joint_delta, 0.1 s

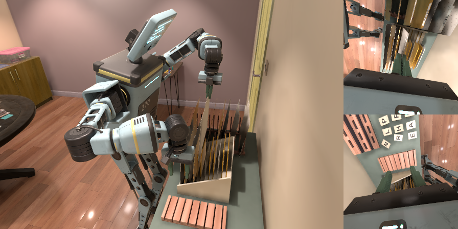R joints 115 73 -97 107 -85 93 -63, 419 -416 1076, 1 1 -100, -99 -10 -1, 50. L joints 137 15 -107 90 126 -86 -16, 422 35 1197, -6 1 -100, 99 9 -6, 2. Torso joints 496. Base. Camera 647 -994 1686, -34 80 -49, 93 36 -5

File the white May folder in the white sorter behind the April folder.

L500502500507499503504498 B500500500
